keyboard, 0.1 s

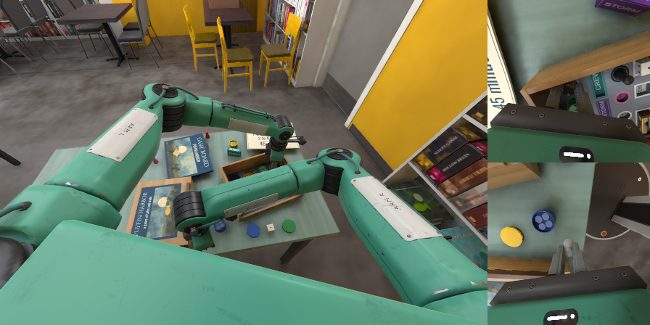R -119 584 160, 0 100 0, 37 0 -93, 14. L 133 611 474, 1 100 0, -14 0 -99, 26. Base. Camera 643, 0 78 62, 100 0 0

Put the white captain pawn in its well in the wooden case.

R> d11 r17 w12 x3 L> r4 z7
